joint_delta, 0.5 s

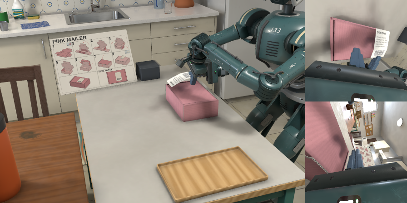R joints 67 22 -100 127 -22 -115 3, 455 -68 939, 98 -15 -8, 9 1 100, 0. L joints 74 26 -57 90 87 -96 60, 495 50 954, -1 -38 -93, 0 -93 38, 0. Torso joints 318. Base. Camera 1000 1309 1515, -22 -87 -43, -96 27 -4

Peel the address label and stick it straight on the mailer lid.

R335399603457339501339500 L501500500500501500500500 B500500500
